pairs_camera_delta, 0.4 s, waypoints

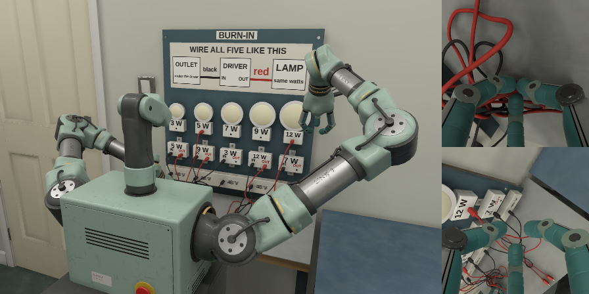R 299 -61 983, 16 65 74, -28 75 -60, 23, tips 0 -19 147, 17 10 146, -17 10 147. L -190 213 1239, 25 66 71, -34 74 -58, 6, tips 0 10 145, 9 -3 146, -12 -6 146. Base. Camera 583, 2 -96 -28

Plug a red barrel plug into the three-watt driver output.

R: position x=+0 y=+0 z=+0 grip=-1 index index_x=+0 index_y=+0 index_z=+0 middle middle_x=+1 middle_y=-1 middle_z=-1 | L: position x=-6 y=+0 z=-16 grip=+4 thumb thumb_x=+0 thumb_y=-16 thumb_z=-9 index index_x=-24 index_y=+11 index_z=-17 middle middle_x=+26 middle_y=+14 middle_z=-17
